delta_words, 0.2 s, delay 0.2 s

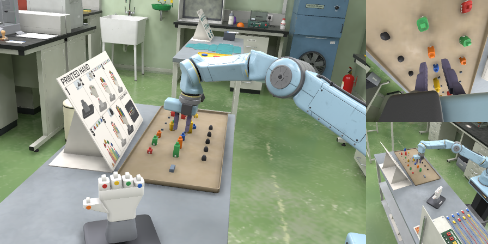R 38 450 1094, -8 100 1, -97 -8 22, 27. Base. Camera 1430, 2 37 93, 100 -7 0

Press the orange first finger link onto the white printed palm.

R left 3 down 43 away 2 ccw 3
